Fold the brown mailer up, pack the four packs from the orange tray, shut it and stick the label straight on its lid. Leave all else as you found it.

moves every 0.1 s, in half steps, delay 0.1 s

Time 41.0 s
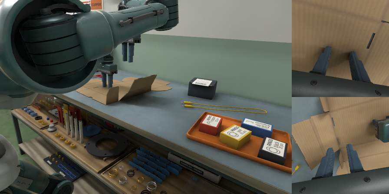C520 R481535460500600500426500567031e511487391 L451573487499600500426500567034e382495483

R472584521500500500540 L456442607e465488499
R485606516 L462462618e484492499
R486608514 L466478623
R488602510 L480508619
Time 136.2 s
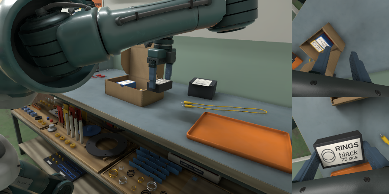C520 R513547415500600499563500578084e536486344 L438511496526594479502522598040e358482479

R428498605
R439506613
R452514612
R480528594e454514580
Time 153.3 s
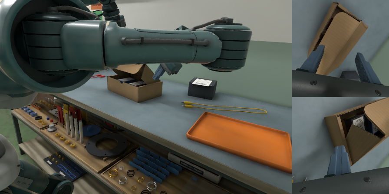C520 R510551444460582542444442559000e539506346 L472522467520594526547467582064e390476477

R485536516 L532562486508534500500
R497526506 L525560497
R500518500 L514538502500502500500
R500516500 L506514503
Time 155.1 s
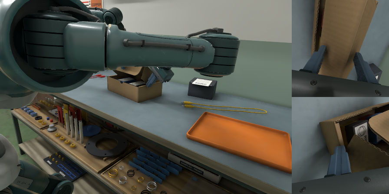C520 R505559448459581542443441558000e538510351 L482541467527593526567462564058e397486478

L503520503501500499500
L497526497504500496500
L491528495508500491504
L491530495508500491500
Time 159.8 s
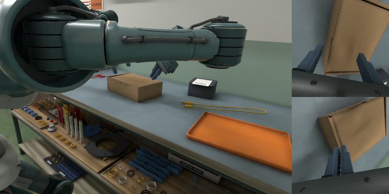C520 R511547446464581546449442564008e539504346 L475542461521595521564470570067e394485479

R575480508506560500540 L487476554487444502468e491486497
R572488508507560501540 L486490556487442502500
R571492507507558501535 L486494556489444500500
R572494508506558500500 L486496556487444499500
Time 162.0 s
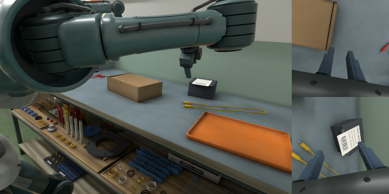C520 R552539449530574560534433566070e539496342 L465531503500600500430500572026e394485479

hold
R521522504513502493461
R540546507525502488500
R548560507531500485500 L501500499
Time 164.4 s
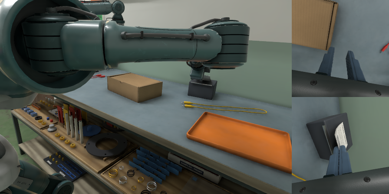C520 R567546459538555574525417549000e539505345 L465531502500600500430500572026e394485479

R494438492492500506500
R496460493494500503500 L500500500
hold
R501500501
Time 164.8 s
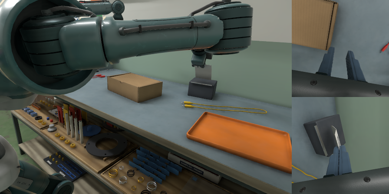C520 R566535458536560571527420554000e539498344 L465531502500600500430500572026e394485478

hold
R493498507
R463490536506502497500
R427482566510504496500
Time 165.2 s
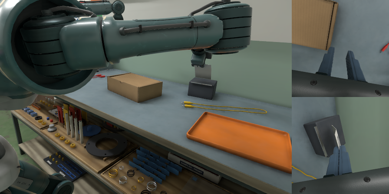C520 R565535459537560571527420553000e539497344 L465531502500600500430500572026e394485478

R396484563510508496500
R384492538508512494500 L506500497
R378502500506518497500 L536500476e534492491
R379508473504522498500 L571500454e565492479
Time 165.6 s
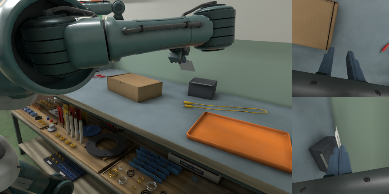C520 R543533469543554572527416546000e536497355 L466531502500600500430500572026e395485478

R382514459501526499500 L592500441e584496467
R383520458500526500500 L592502441e588502460
R380522466504522496500 L589502444500500500500
R381524478510518490500 L584500447
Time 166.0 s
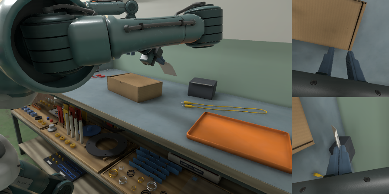C520 R518535461556552565535415539000e533496364 L484531491500600500430500572026e410484472

R381530497517514483500e431496608 L571500454501500499500
R384530517522508477500e404472618 L554502466503500497500
R404524525522504477500e399466603 L528500482
R428518523518502481500e410476577 L510500496
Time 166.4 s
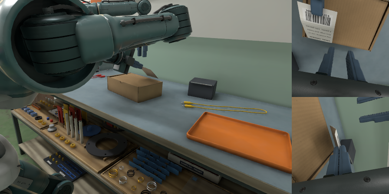C520 R494541462566535566525406525000e519495385 L498531482500600501430500572026e425486462

R461512512511500488500e442488544
L500500500
hold
R500500500
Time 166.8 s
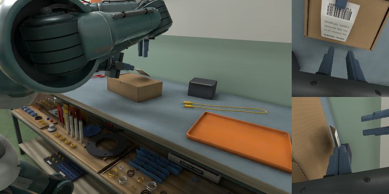C520 R487543464569526568518403518000e507492396 L498531482501600501430500572026e426486461

R499504501
R500518500500498500500e493496504
R500532497500496500500e487492507 L501506499
R498536496e478488512 L504540487496500504500
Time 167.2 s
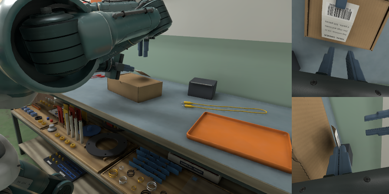C520 R487545464568526568518403518000e506492396 L498531482501600501430500572026e426486461

R494534494e475492515 L506574473492500509500
R494532494e479500513 L506592470492500509500
R493530493 L504588476494500506500
R494524494 L498576484496500504500
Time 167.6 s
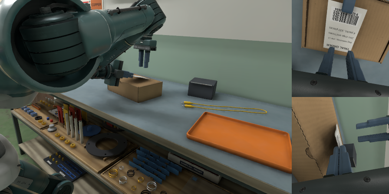C520 R486552463568526569518403518000e502490399 L499546477496600497430500572026e428492461

R496518496 L497558492
R497512497 L497532497
R499508499 L499512499
L500510500
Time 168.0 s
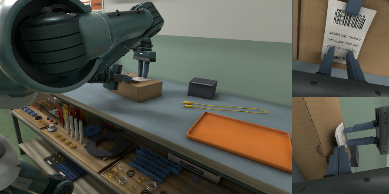C520 R485556462568526569518403519000e501493400 L499556475494600495430500572026e428499462

L500518500
R499500499 L500520500
R499500499500500500515 L500518500
R499500499 L500520500
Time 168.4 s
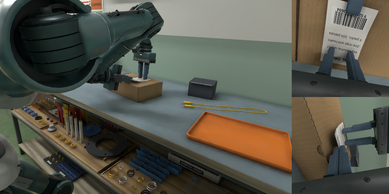C520 R485556462568526569518403519000e501493400 L499558475495600496430500572026e428500462

R499498499
R499498499
R499498499
R497496497
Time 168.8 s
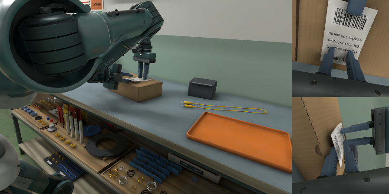C520 R485555462568525569518403518015e501493400 L499558475495600496430500572026e428500462

R496496496
R493498490
R484496485 L499516499
R472492474e476480508 L494502494e492490506
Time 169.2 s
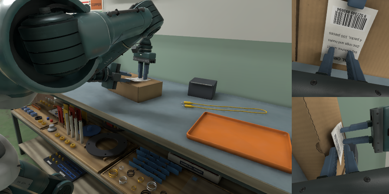C520 R483554460568526569518403519015e501492400 L499558475495600496430500572026e428500462

R465490461497500503540e473470508 L487486488
R475484445481498515540 L471484472
R495478432461496529540 L461490463
R541476428451492531540 L470508471
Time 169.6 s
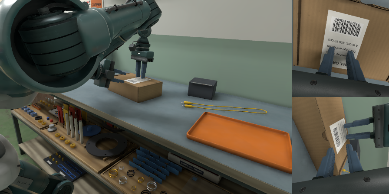C520 R478551451565537567525407527029e499487400 L495556471495600495430500572026e424497465

R580478427451488528540 L488518486
R603480424453484524540 L498522496
R606482424454484522540e596468326 L500518500
R604480425455484521540e571480327 L500516500
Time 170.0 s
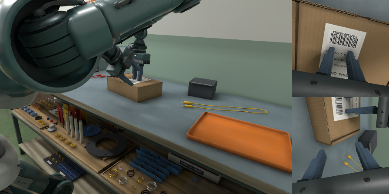C520 R494546435549569554536428559065e521476374 L492558469495600496430500572026e420496469

R604480428457486522540e547496340 L500514500
R595482435461486521500e529508371 L494498494
R578486444466488518500 L487484488
R546490466478492509500 L472480474
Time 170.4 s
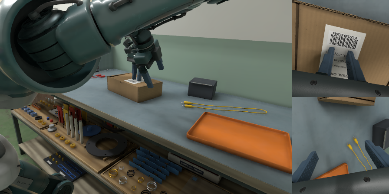C520 R514542421533588535538454580101e533475341 L491558468494600495430499572026e419496469

L462490464
L471510472
R500502500 L487522488e489500506
L497522497
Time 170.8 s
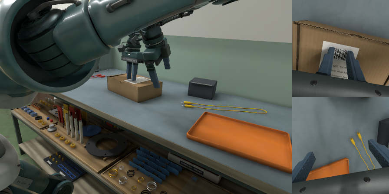C520 R518541418530591529537461584110e533476335 L485557462495600495430500572026e414494472

L500516500
hold
L500514500
hold
hold
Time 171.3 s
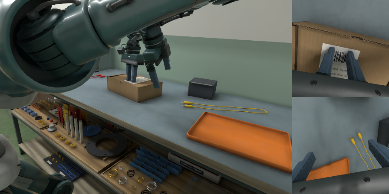C520 R518541418530591529537461584110e534476335 L485558462495600495430500572026e414494472

hold
hold
R503502503
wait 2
R501500501
hold
L499506501500500500540
L493466499500500500540
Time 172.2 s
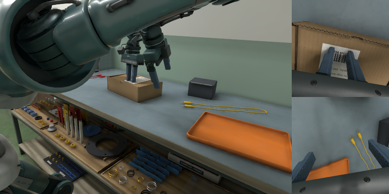C520 R518542418530591529537461584110e534476335 L485558462495600496430500572026e414494472

L483420495500500500540
L464390488501500496540e461438507
L446396482503500497540
L433404478504500496540
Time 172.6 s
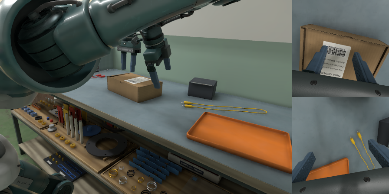C520 R518542418530591529537461584110e534476335 L480542460497600497430500572057e409487473

L429410476504500496540
L433420478503500497540
L444434483503500497500
L469462489
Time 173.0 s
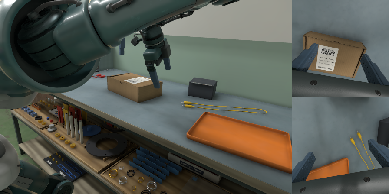C520 R518542418530591529537461584110e534476335 L466525456500600499430500572093e395477476

L487486496
L499500499
hold
R500500500
hold
